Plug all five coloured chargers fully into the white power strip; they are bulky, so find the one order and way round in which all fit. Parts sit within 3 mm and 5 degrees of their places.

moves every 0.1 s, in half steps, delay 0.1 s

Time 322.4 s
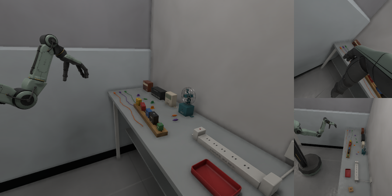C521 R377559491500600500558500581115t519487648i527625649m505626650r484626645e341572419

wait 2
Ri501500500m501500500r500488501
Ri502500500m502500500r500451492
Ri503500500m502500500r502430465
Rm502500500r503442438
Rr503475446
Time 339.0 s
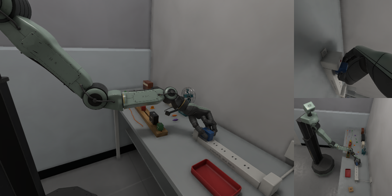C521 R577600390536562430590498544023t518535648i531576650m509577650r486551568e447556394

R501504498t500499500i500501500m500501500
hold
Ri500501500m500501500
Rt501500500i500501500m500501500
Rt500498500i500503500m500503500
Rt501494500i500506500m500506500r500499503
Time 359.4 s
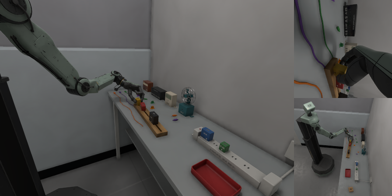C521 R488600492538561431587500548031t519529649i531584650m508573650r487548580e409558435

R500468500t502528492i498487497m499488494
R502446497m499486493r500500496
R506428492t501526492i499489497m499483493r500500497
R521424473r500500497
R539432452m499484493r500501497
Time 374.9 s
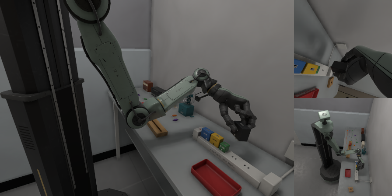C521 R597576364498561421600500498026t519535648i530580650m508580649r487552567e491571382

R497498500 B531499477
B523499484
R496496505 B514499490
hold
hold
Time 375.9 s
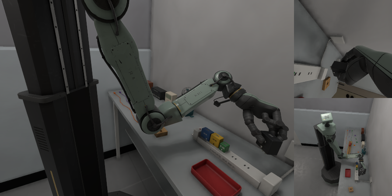C521 R608576350493561421600500491026t519535648i530580650m508580649r487552567e506571373

hold
R492500504500494500500
R485502509500488500500
R476506514500482500500
R467506519500478500500
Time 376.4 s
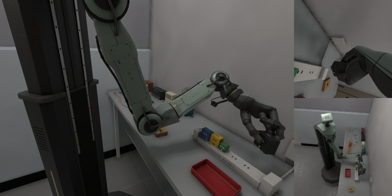C521 R606576352497561421600500497026t519535648i530580650m508580649r487552567e503572372

R458508523500472500500
R454512525500468500500
R453516524500466500500
R457518522500466500500
R465520518500470500500
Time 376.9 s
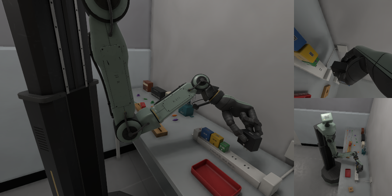C521 R596579358520561424597500526026t519535648i530580650m508580649r487552567e484577367

R474524513500476500500
R485522506500482500500
R493518502500488500500
R497514500502492501500
R500508500
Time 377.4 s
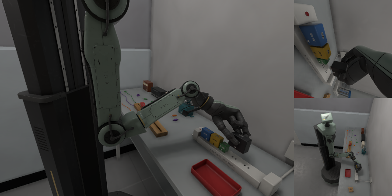C521 R591585361534561429590500543026t519535648i530580650m508580649r487552567e470578362

R498502499500498500500t502525492
hold
R500500500
hold
R500502500
R500512500502498501500
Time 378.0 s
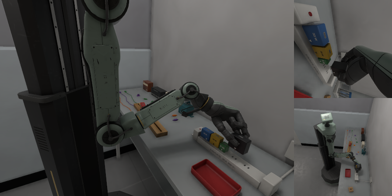C521 R591585361535561429589500545026t519535648i530580649m508580649r487552567e468578362

R497522500503496500500
R497526500
R500526500
R501520498
R500516500
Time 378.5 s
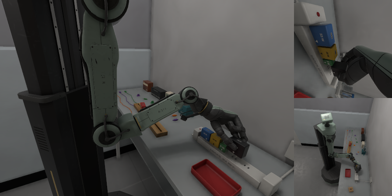C521 R591591361537562431589499546026t519535648i530580649m508580649r487552567e466578361

R500514500
R500516500501502498500
R498510499
R497506500
hold
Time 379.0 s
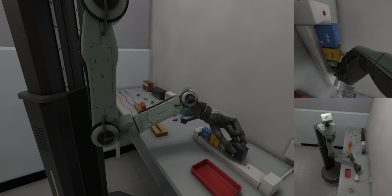C521 R591594361537562431589498545026t518535648i530579649m508580649r487552567e465577361

hold
R498514499501504498500
R498522499504506495500
R498528499504506495500t505525492m499486494
R498528499
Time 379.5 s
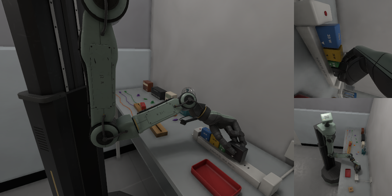C521 R591596361537562431590495543026t517535648i530579649m508580649r487552567e464577360

R498526499502502501500
Rt507526492m500487496
hold
hold
R500506497498494509500
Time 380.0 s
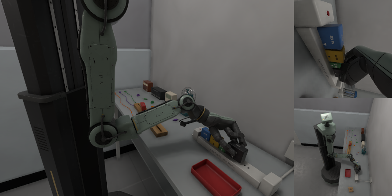C521 R591597361537562431591492542026t513535648i530579649m507581649r487552567e463577360

R500498497496490512500
R501498498497492510500
hold
hold
R498508499502504497500t504527491
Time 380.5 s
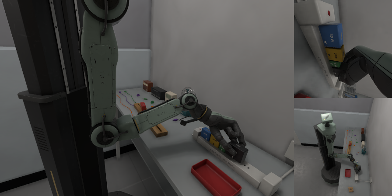C521 R591597361537563431589499546026t516534648i530579650m508580649r487552567e464578361

R498514499503508493500
R498520499503510493500
R497524498505508494500
R498524496502504497500
Rt510526492
